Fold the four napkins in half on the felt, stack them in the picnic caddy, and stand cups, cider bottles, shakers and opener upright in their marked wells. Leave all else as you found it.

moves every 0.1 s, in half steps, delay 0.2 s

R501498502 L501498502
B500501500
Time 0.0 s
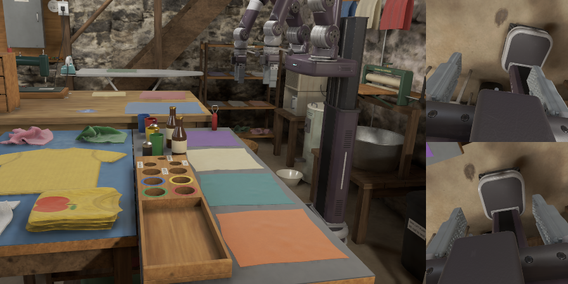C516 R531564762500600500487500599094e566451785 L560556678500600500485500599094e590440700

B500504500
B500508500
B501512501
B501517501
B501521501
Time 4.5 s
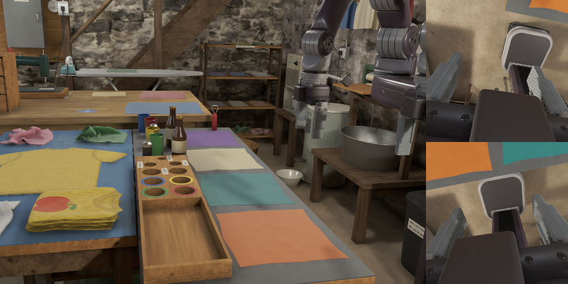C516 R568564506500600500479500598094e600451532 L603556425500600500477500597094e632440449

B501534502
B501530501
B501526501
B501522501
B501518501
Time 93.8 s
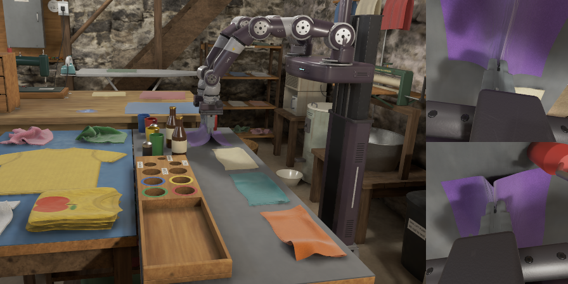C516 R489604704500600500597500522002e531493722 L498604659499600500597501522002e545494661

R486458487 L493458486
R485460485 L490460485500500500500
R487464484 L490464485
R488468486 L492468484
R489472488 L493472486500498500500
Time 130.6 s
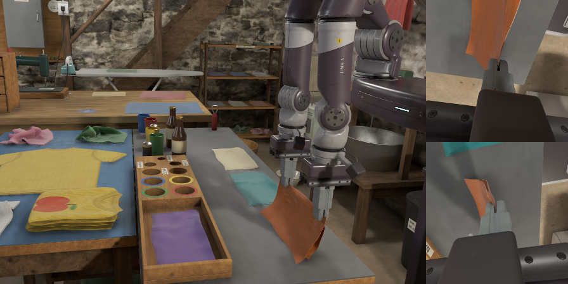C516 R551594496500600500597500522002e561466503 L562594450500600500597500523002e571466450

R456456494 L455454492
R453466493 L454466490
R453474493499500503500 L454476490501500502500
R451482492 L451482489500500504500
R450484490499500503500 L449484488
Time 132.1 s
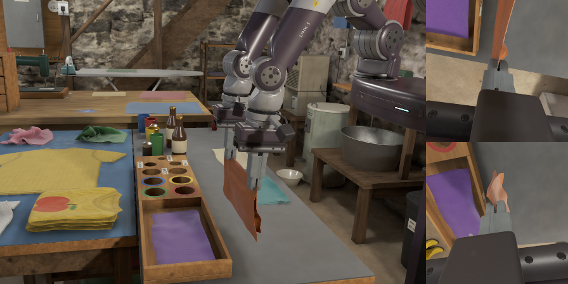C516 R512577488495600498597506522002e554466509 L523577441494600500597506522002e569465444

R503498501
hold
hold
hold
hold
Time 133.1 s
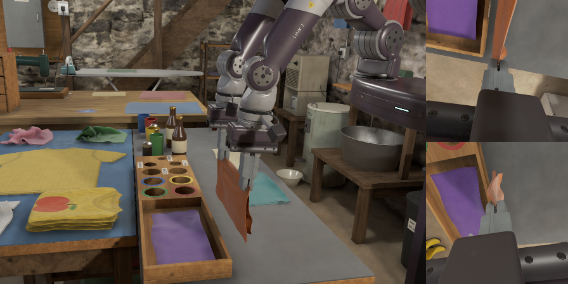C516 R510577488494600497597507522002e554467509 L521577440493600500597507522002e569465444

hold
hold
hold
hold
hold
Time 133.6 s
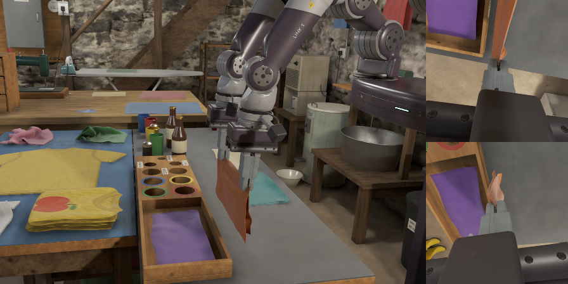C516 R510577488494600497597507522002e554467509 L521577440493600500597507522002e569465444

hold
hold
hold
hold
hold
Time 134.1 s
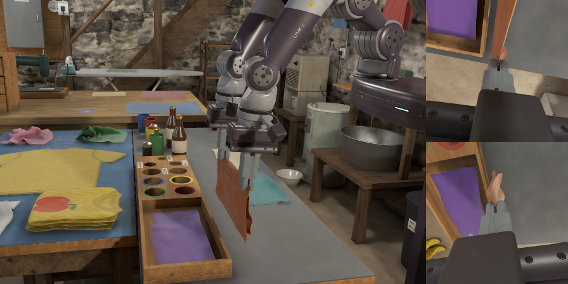C516 R510577488494600497597507522002e554467509 L521577440493600500597507522002e569465444

hold
R487498498499500503500 L487498498498500505500
R472498494497500508500 L472498494497500508500
R467498493498500510500 L467500493497500508500
R464498492498500510500 L464500492498500510500
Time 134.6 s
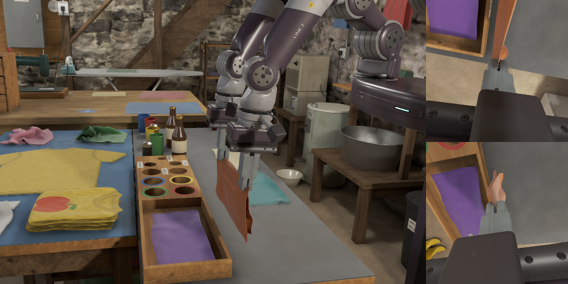C516 R508577487492600497597508522002e554468509 L519577440491600499597509522002e568466444

R461498491498500513500 L461498491498500513500
R459498490498500513500 L459498490496500513500
R456498489498500514500 L454498490496500513500
R451500489498500514500 L451500489496500513500
R449500488497500515500 L449498488497500515500
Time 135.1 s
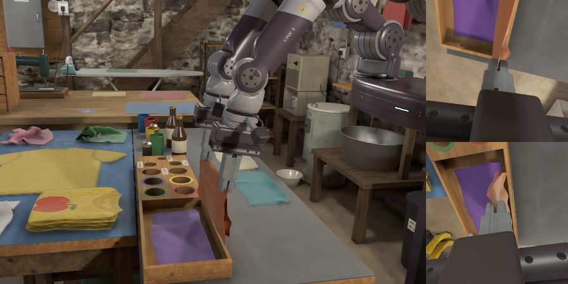C516 R497577485482598495596519522002e551472509 L508577437482598496596519522002e566470443

R447500489497500515500 L447500489495500516500
R446502488497500515500 L447502489497500515500
R448504487498500514500 L447504489498500513500
R449506488498500513500 L449506488498500513500
R451508489497500511500 L451508489498500513500
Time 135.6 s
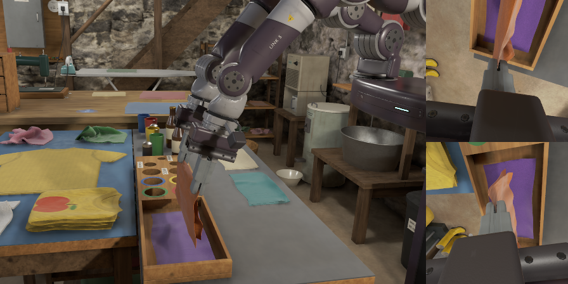C516 R482578481469595493592531521002e548480508 L493578434469595493593531521002e562478442

R457510491497500511500 L455508492498500513500
R461510491497500511500 L460510492497500511500
R464510492498500510500 L464510492498500510500
R468510494498500510500 L467510493498500510500
R470510495497500508500 L471510492497500508500
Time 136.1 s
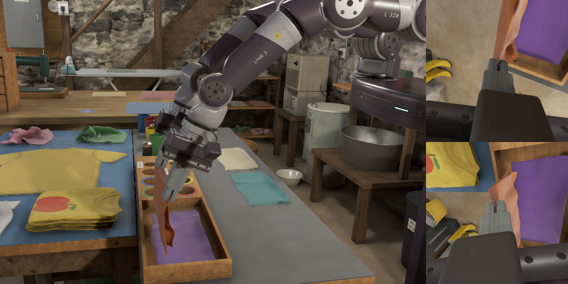C516 R469581478461591491589540521002e545492507 L480581431461592491589540520002e560489441

R475510495499500507500 L475510495497500508500
R490514498 L490512498
R504516500499500503500 L505516502
R513516502 L513518504500500500500
R515516503 L516518505
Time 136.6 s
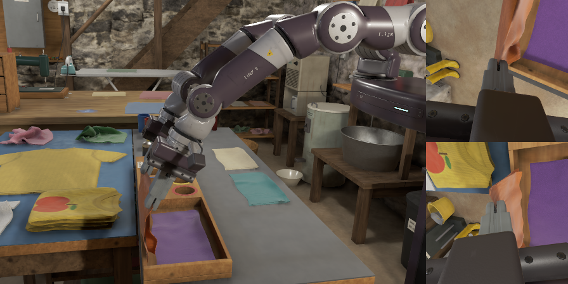C516 R462585477456589490587545520002e544501507 L473585429455589490587546520002e559497441

R518516504499500498500 L518518504501500497500
R523518506501500497500 L522518504
R526520507501500497500 L528518506500500496500
R529520508502500495500 L529518508502500495500
R531520508502500495500 L529520508502500495500
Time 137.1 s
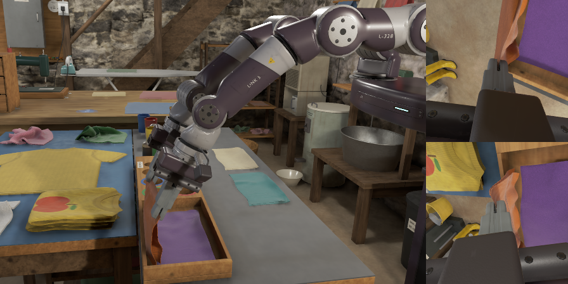C516 R467591478457590490587544520002e545500507 L478591430457590490588544520002e559497442

R533522507502500495500 L532524506502500495500
R533524507500500496500 L533524507500500496500
R531526507500500496500 L531524508500500496500
R531528508502500495500 L531526508
R531526508 L531528507501500497500
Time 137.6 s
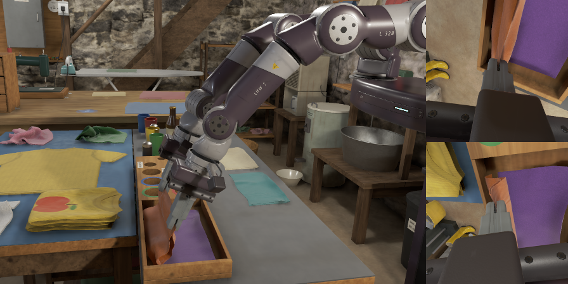C516 R474597480461592491589540521002e545499507 L486597432462592491590539520002e559497442

R531524507501500497500 L531526507502500495500
R531524507500500496500 L531524507
R529522508500500496500 L531522507501500497500
R529520508 L529520508501500497500
R525518505499500498500 L526518507501500497500
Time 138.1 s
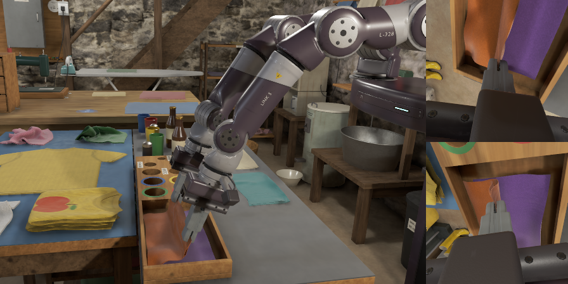C516 R482605481465593492591536521002e546501506 L493605434465593492591536521002e559498443

R525516505 L523516506501500497500
R523516506501500497500 L522516504
R522514504 L522514504502500499500
R521514505499498498500 L521512505502500499500
R518510504499498498500 L518510504
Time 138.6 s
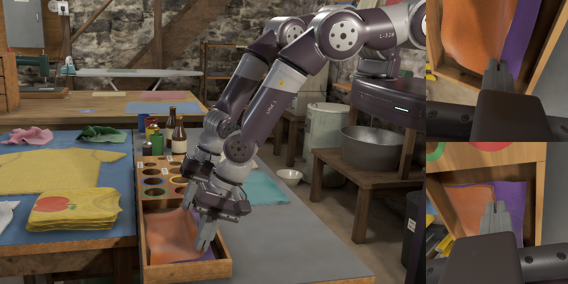C516 R488610483467594492592534521002e547502506 L500610435467594493592534521002e560500443

R513506504 L512506505
hold
L503498501
hold
R503498501500500500507 L503498501500500500510
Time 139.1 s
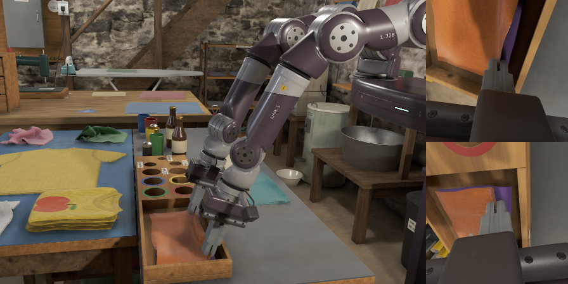C516 R491613484468594491592533522002e547502506 L502613436467594494592533521002e560500443

R504494500 L504494500500500500507
R505492502500500500509 L507492501500500500511
R505490502 L508492503
R505488502 L506488503
R508478503498500496500 L507476501503500496500
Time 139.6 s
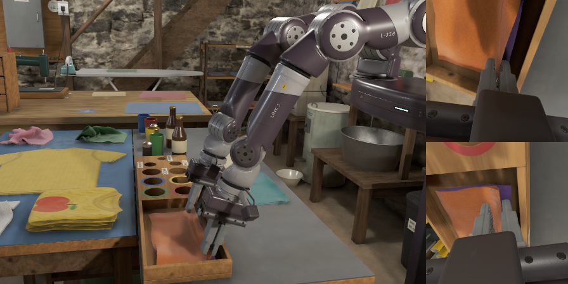C516 R492612484468595491592533522016e547501506 L503612436468594494592533521016e560499443

R511466503497500490503 L512466501505500493503
R515464503498500488500 L515466503506502490500
R520468503500498487505 L520468508504502487505
R528470506503500485500 L529470508503500485500
R539470509506502481507 L536470508501498481507
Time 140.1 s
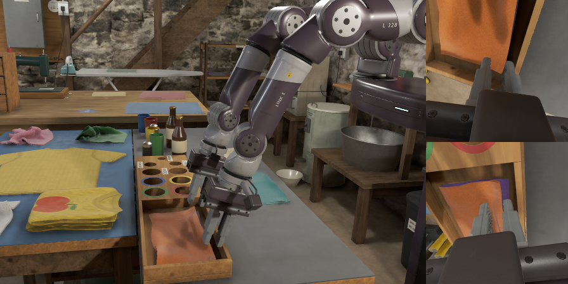C516 R494605484475596490594526522024e546493507 L505605437473596497594527522024e560491442

R549472511508500480500 L549472511502500478500
R557474513509500479506 L557474513502500478506
R565480516511500478500 L564480514501500477500
R562488515510500481500 L564486514501500477500
R539494509507500487500 L540492508502500486500
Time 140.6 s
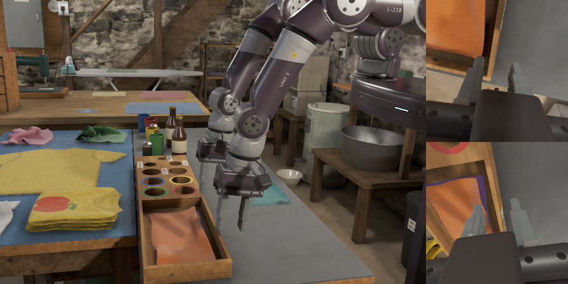C516 R506598487492600496597508522037e549484507 L517598440491600500597509522037e562482443

hold
R503498501
L503500501
R506498503 L508498503
R530498509 L529498508500498500500
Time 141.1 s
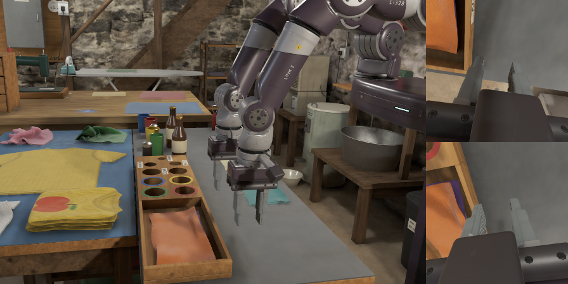C516 R513597488500600500597500523037e549483506 L524597441500600501597500522037e562481444

R553498515 L552498513
R563500517 L562498519500498500500
R561500518 L563500521
R559502519 L559504519
R555506519 L555506519
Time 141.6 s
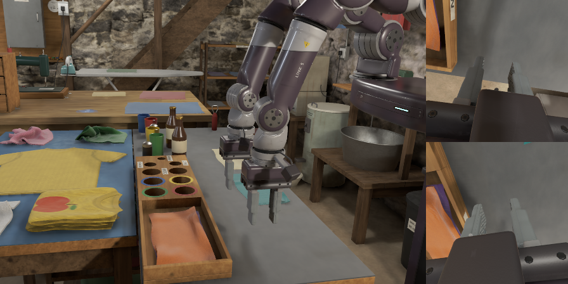C516 R524597491499600500597500523037e552477506 L535597444499600500597500524037e565476446

R552506518 L550506519
R550508517 L550506517
R547508516 L547508516
R543510514 L542510516500502500500
R539510514 L540512515
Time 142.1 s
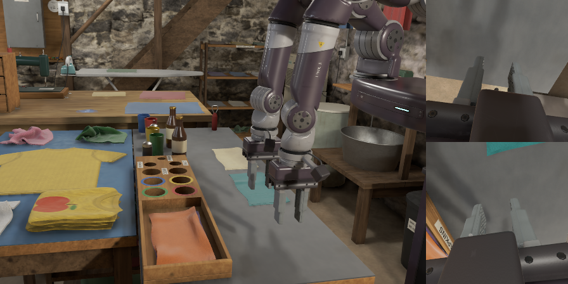C516 R538599496500600500597500523037e555475505 L549599449500600500597500524037e567474450

R534510514 L534510514500502500500
R523506509 L520506508
Re488502495 L508502503
Re488500495 Le489500501
Re488500495 L500498500
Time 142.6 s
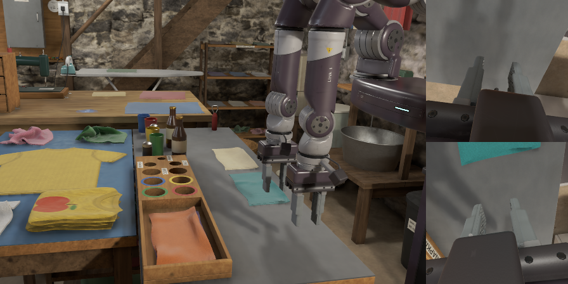C516 R546602499500600500597500523037e556476505 L557602453500600500597500522037e567475452

Re488500495 Le489498501
Re488500495 Le489498501
Re489500497 Le489500501
Re489500497 Le489500501
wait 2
B499497500
B497489500
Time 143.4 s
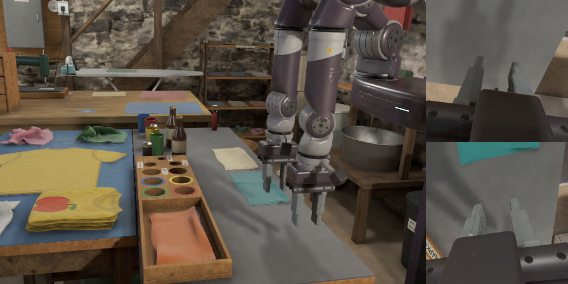C516 R546602499500600500597500523037e556476505 L557602452500600500597500522037e567475452

B495477500
B492466500
B489456500
B487448500
B486442500
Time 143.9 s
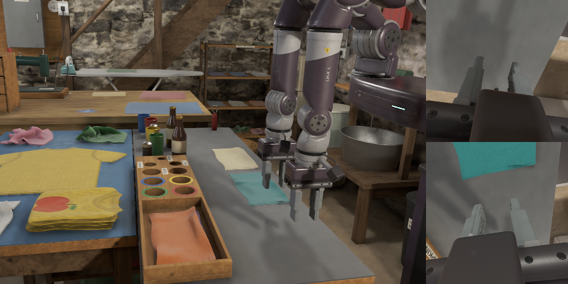C516 R546602511500600501597500523037e556476520 L557602464500600501597500522037e567475467

B486439500
B486438500
B485440500
B486445500
B488451500
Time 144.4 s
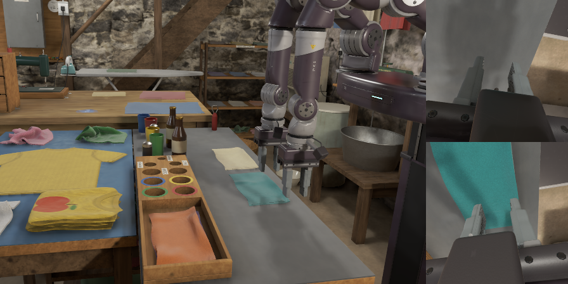C516 R546602545500600500597500523037e557476553 L557602498500600500597500523037e568475501

R503498496500500500500 B490459500
B493469500
B496480500
hold
hold
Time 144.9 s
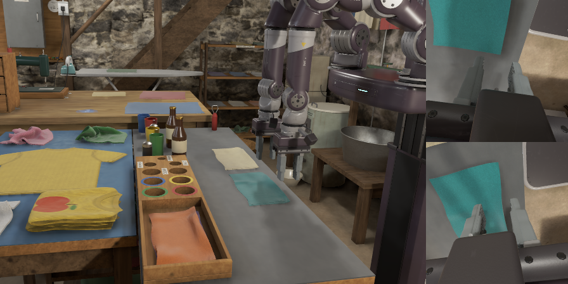C516 R547602569500600500597500523037e557476574 L558602522500600500597500522037e568475522

hold
hold
hold
hold
hold
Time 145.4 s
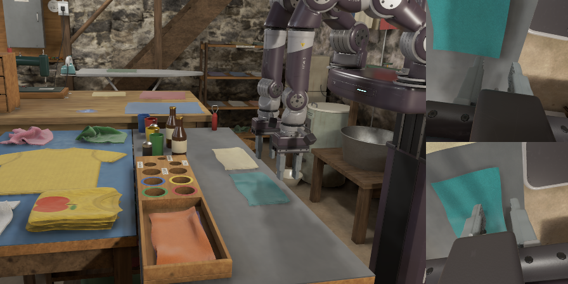C516 R547602568500600500597500523037e557476574 L558602522500600500597500522037e568475522

hold
hold
R504510500 L504510500
R508522503 L506522503
R509530504e484528490 L507530505e498516501
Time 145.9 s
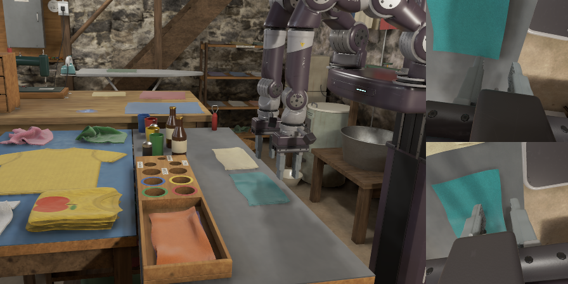C516 R547602569500600500597500523037e556477574 L558602522500600500597500523037e568476522

R509532504e483532489 L509532504
R509532504 L509532504
R511526503 L506526503
R505512502 L505512502500500500500
R503502501 L504502500
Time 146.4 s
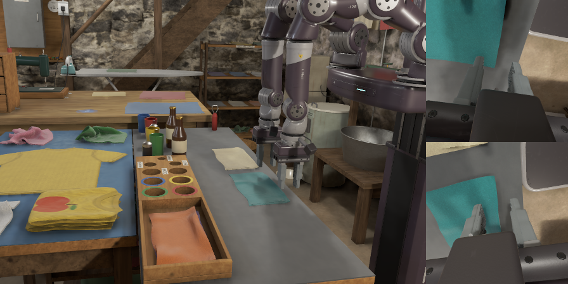C516 R549611570500600500597500523037e553485572 L559611523500600500597500522037e567485523

hold
hold
R500502500 L499502503
R498506501 L497508504
R496510502 L496510502
R496512502 L498510501
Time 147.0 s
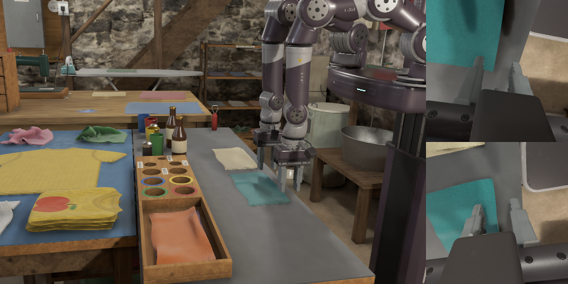C516 R549612570500600500597500523037e553486572 L560612523500600500597500523037e567486524

R498512501 L501512502
R500514500 L499514503
R501516502 L500516500
R501516502 L502516499
R500512500 L500512500
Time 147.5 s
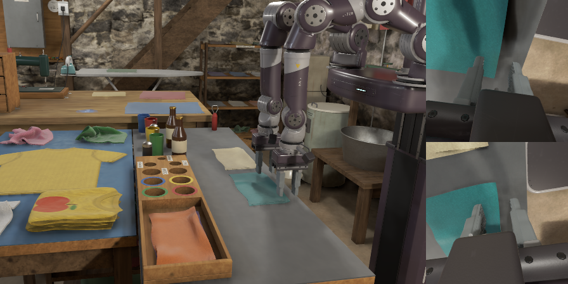C516 R548616570500600500597500523037e552490572 L559616524500600500597500523037e566490524

R500506500 L498506501
R497500499 L496500500
R492502497 L492500497
R489502497 L492500497
R490502498500500500494 L492500497500500500494
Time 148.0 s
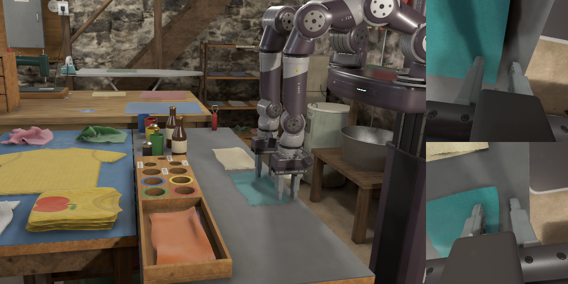C516 R547619570500600500597500523036e552492572 L558619524500600500597500523036e565492523

R493502499 L493500499
R497502499500500500494 L495500498500500500494
R495502498 L495500498
R496502500500500500494 L496500500500500500494
R493502499 L495500498
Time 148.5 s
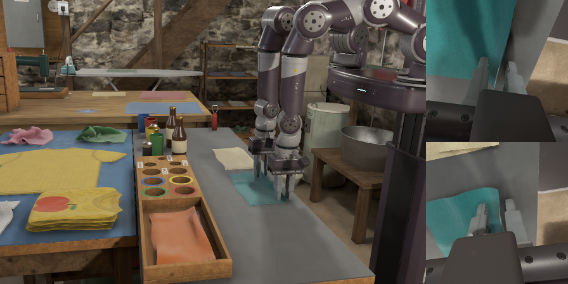C516 R545618569500600500597500522024e551492573 L556619523500600500597500522024e565492523

R495502498500500500492 L495500498500500500494
R493502499 L493500499
R495502498500500500497 L495500498500500500495
R495502498e487502493 L495500498e521508496
R495502498500500500503e488502495 L495500498500500500503e523508497
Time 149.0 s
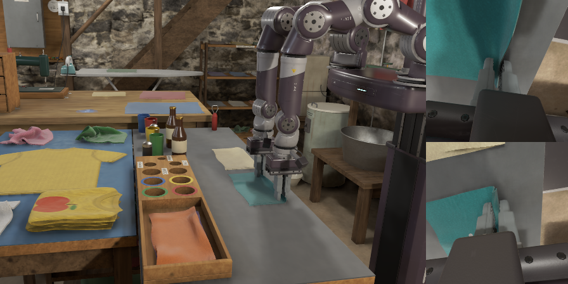C516 R543618569500600500597500522005e551492573 L554619523500600500597500522005e565492522

hold
R497502499 L498500501
hold
R500502500500500500495 L500500500501500502495
hold
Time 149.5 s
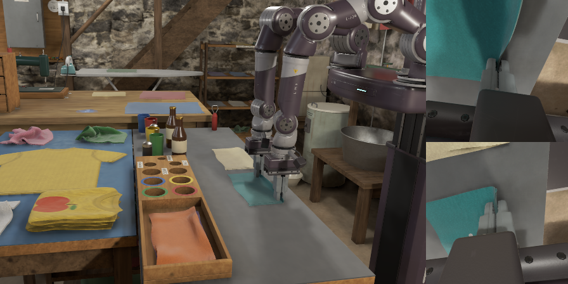C516 R542618569500600500598500522005e549492573 L553619522500600500597500522006e568493522

L500500500500500500500
hold
hold
hold
R496486500 L496486500
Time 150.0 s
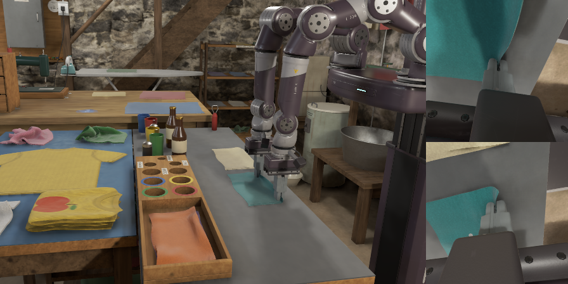C516 R542618569500600500598500522002e549492573 L553619522500600500597500523002e568493522

R490472498 L492470497
R489462497 L490462498
R489458497 L490460498
R487456498 L487456496
R485454497 L484452495
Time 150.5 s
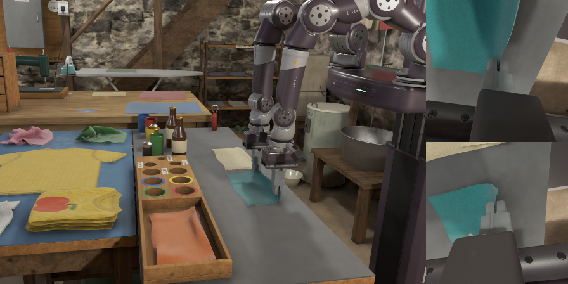C516 R539611568500600500598500522002e550485574 L550611522500600500597500522002e569487521

R479450495 L478450496
R475446495 L475448495
R475446495 L474446493
R472446494 L471446492
R471448492 L471448492
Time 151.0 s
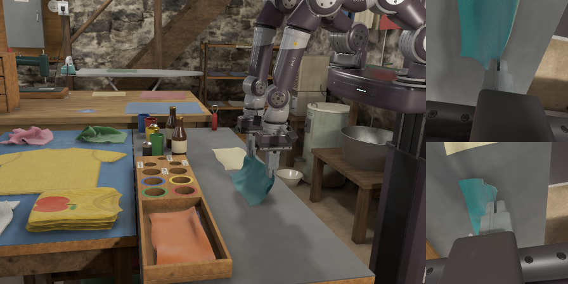C516 R533597567500600500598500522002e552474576 L544597520500600500597500522002e571476520

R469450492 L469450493
R469452493 L469452493
R470456495 L469456493
R472462494 L472462494
R474466493 L477466494
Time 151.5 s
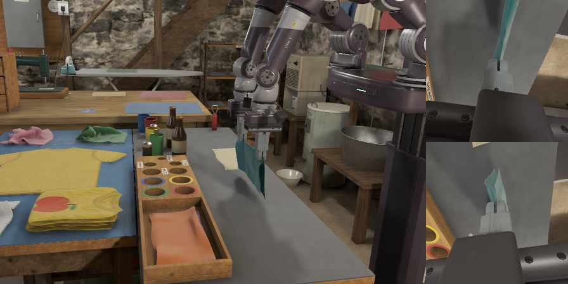C516 R525584565500600500598500522002e555466579 L535584518500600500597500522002e573468518

R477468494 L477468494
R479472495 L479472495
R487484498 L489484497
R497494499 L497494499
hold
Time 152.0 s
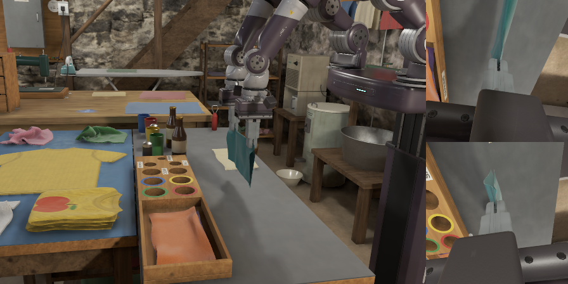C516 R518577563500600500598500522002e555463580 L529577517500600500597500522002e573465517

hold
hold
hold
hold
hold
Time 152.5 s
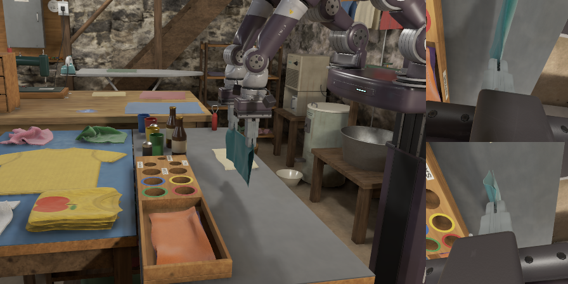C516 R518577563500600500598500522002e555463580 L529577517500600500597500522002e573465517

hold
hold
hold
hold
hold
